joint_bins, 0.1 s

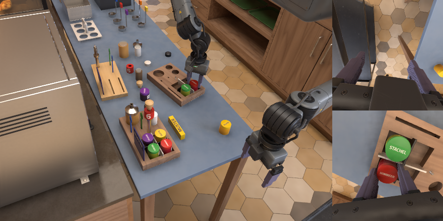R joints 52 49 -123 115 -35 -45 -89, 177 -235 62, 0 0 -100, 75 -66 0, 42. L joints -29 -5 10 129 4 -99 -15, 255 298 179, 0 0 -100, 0 -100 0, 94. Torso joints 629. Base. Camera 698 591 851, -30 -64 -71, -92 38 5

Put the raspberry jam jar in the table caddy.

128 128 128 128 128 128 128 154 128 128 128 128 128 128 128 255 128 128 128 128
